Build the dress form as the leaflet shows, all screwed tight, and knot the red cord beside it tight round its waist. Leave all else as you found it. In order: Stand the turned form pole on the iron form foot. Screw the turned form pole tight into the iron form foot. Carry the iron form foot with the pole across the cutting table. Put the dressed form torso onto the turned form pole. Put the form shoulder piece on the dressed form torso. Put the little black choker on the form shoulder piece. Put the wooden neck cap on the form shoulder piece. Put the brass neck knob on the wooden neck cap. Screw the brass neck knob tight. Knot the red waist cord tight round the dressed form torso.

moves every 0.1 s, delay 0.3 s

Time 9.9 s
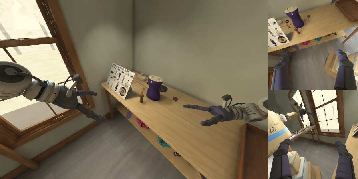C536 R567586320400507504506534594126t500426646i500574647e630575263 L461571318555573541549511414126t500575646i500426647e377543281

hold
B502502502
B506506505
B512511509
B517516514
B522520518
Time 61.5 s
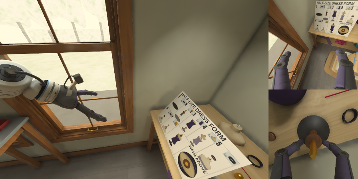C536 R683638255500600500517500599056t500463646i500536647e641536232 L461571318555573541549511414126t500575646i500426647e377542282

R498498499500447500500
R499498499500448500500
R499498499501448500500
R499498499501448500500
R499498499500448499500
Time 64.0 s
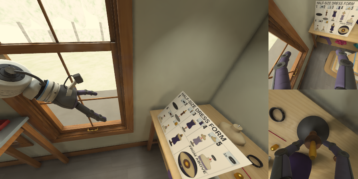C536 R683638255500600500562500421053t500465646i500535647e637529251 L461571318555573541549511414126t500575646i500426647e377542282

R499498499500510500500t500499500i500499500
R499498499500527500500t500506499i500492498
R499498499500543500500t500513497i500483495
R498498499500551500500t500518496i500477493
R498498499500553500500t500516496i500477493
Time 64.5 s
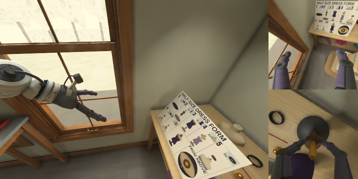C536 R683638255500600500551500414047t500466646i500531647e637529251 L461571318555573541549511414126t500575646i500426647e377542282

R499498499499553500500t500516496i500476493
R499498499499553500500
R499498499500552499500
R499498499500552499500
R499498500500552500500
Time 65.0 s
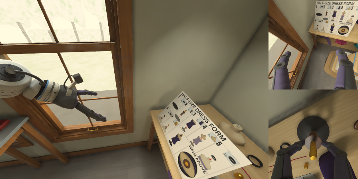C536 R683638255499600500458500409044t500469646i500530646e638528245 L461571318555573541549511414126t500575646i500426647e377542282

R499498500500551500500
R499498500500553500500
R499498500500553500500
R500497500500553500500
R500498500500551500500
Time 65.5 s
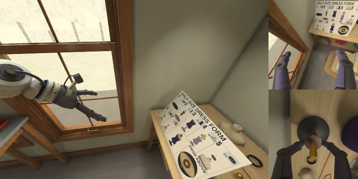C536 R683638255500600500401500486044t500470646i500530646e640529239 L461571319555573541549511414126t500575646i500426647e377542282

R500498500500552500500
R500497500500552499500
R501497499500553499500
R501498499500553500500
R501497499500553500500
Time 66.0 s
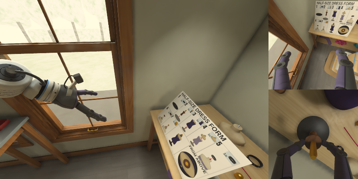C536 R682638255499600500434500576043t500469646i500530646e641533234 L461571319555573541549511414126t500575646i500426647e377542282

R501497499500553499500
R501498499500553499500
R501497498500549499500
R501497498500530499500
hold
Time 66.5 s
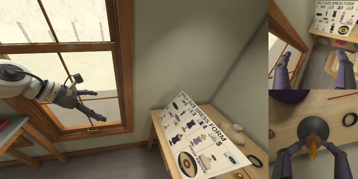C536 R682638256499600500529500596043t500469646i500529646e641536231 L461571318555573541549511414126t500575646i500426647e377542282

hold
hold
R500497498500499500500t500508498i500488497
R500497498500498500500t500500499i500499500
R500498498500496499500t500498500i500502500
R500498498500490499500t500496500i500504500
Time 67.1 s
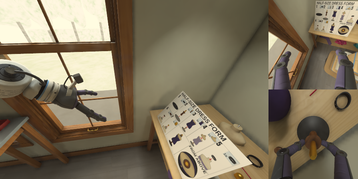C536 R682638256500600500561500579043t500469646i500529646e642538230 L461571318555573541549511414126t500575646i500426647e377542282

R500498498500473500500t500495500i500506500
R499498499500457500500i500506500
R499498499500449500500t500498500i500504500e499492507
R499498499500448500500i500501500
R499498499500448500500
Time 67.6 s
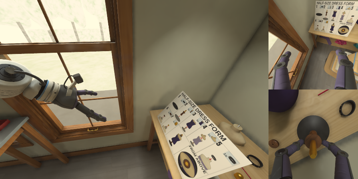C536 R683638255500600500535500594053t500464646i500534647e642537231 L461571318555573541549511414126t500575646i500426647e377542282

R499498499501447500500
R499498498501447500500
R499498499500449500500
R498499499500448500500
R499499499500448500500
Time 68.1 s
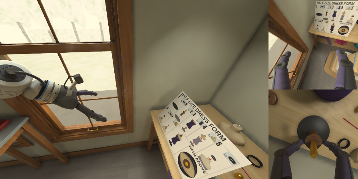C536 R683638255500600500440500580057t500463646i500536647e641533234 L461571318555573541549511414126t500575646i500426647e377543282

R499498499500447500500
R499498499501448500500
R499498499501449500500
R499498499500448500500
R499498499500448500500
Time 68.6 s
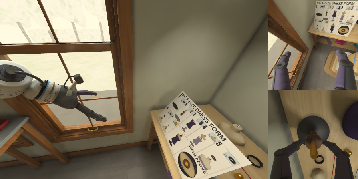C536 R683638255499600499400499493057t500463646i500536647e640530238 L461571318555573541549511414126t500575646i500426647e377543282

R499498499501449500500
R499498499501449500500
R499498499501449500500
R499498499501448500500
R499498498500448500500
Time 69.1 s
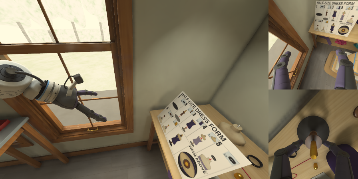C536 R683638255499600500451499413057t500463646i500536647e639529244 L461571318555573541549511414126t500575646i500426647e377542282

R499498498500448499500
R499498499501452500500
R499498499501470500500
hold
R499498499500499500500
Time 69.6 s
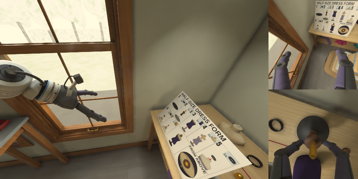C536 R683638255500600500547500411057t500463646i500536647e638528250 L461571318555573541549511414126t500575646i500426647e377542282

hold
Rt500505500i500495500
hold
R499499499500501500500t500505500i500495500
Rt500505500i500495500
R499498498500501500500t500505500i500495500
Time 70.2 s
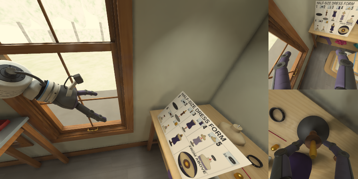C536 R683638255500600500562500421055t500464646i500536647e637529251 L461571318555573541549511414126t500575646i500426647e377542282

R499498498500504500500t500501500i500498500
R499498499500510500500t500506499i500490498
R499498499500527500500t500513497i500482495
R499498499500544500500t500517495i500477493
R499498499500551499500
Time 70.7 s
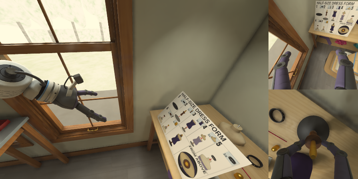C536 R683638255500600500559500419046t500468646i500531647e637529251 L461571318555573541549511414126t500575646i500426647e377542282

R499498499500552499500t500517495i500476493e501499493
R500498499500552500500
R500498499500553500500
R499498499500552500500
R499497499500552500500
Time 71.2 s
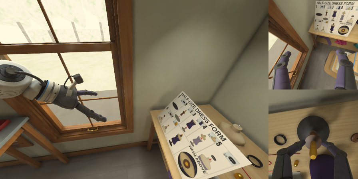C536 R683638255500600500487500401043t500470646i500530646e638528246 L461571318555573541549511414126t500575646i500426647e377542282

R499498499500553500500
R499498499499552500500
R499497499499553500500
R500497499500552499500
R500497499500552499500
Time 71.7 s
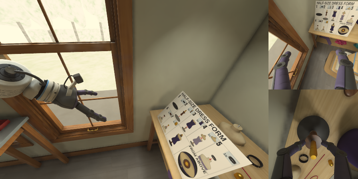C536 R683638255500600500409500458043t500470646i500530646e639529240 L461571318555573541549511414126t500575646i500426647e377542282

R499497499500551500500
R500498499500551500500
R500497499500552500500
R499497499500553499500
R500498499500552499500
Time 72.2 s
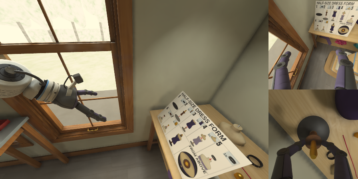C536 R683638255500600500416500555043t500470646i500530647e641532235 L461571318555573541549511414126t500575646i500426647e377542282

R500497499500553500500
R500497499500552500500
R500497499500553500500
R500497499500548500500
R500497499500529499500
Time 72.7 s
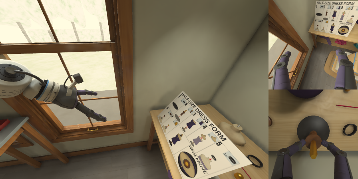C536 R683638255500600500500500600043t500470646i500530647e641535232 L461571318555573541549511414126t500575646i500426647e377542282

R500497499500511499500
hold
hold
R500497499500498500500t500513497i500482495
Rt500504499i500494499
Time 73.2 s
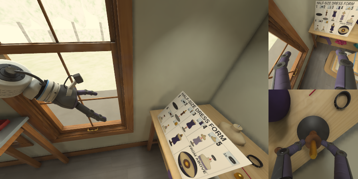C536 R683638255500600500563500578043t500470646i500530647e642538230 L461571318555573541549511414126t500575646i500426647e377542282

R500497499500495500500t500499500i500501500
R500498498500489500500t500497500i500503500
R499498498500472500500t500496500i500505500
R499498499500455500500t500494500i500506500
R498498499500449500500t500496500
